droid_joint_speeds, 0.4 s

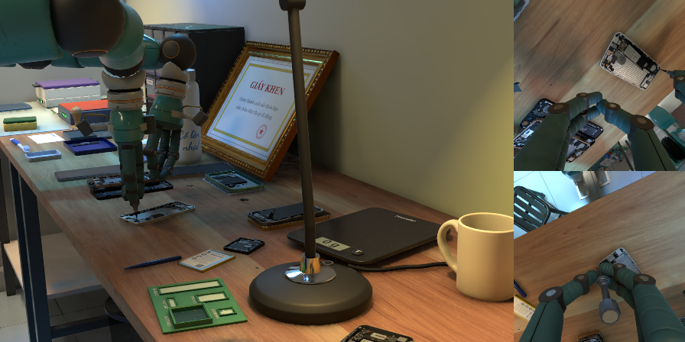R joints 113 56 -88 104 93 -76 1, 495 -110 61, 0 0 -100, 33 94 0, 4, tips 0 -11 145, 12 8 146, -12 12 145. L joints 108 27 -70 47 -81 95 -95, 581 20 57, -28 -12 -95, -70 -65 29, 0, tips 0 4 145, 12 -4 146, -12 -5 146. Torso joints 382. Base. Camera 172 -1256 391, 43 87 -25, 90 -45 -2

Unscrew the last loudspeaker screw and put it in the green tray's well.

[-0.01, -0.01, 0.00, -0.01, -0.01, 0.01, 0.00, 1.00, 0.000, 0.000, 0.000, 0.000, 0.000, 0.000, 0.000, 0.000, 0.000, 0.00, 0.00, 0.00, -0.01, 0.00, 0.00, -0.01, 1.00, 0.000, 0.000, 0.000, 0.000, 0.000, 0.000, 0.000, 0.000, 0.000, 0.000, 0.000, 0.000, 0.000]
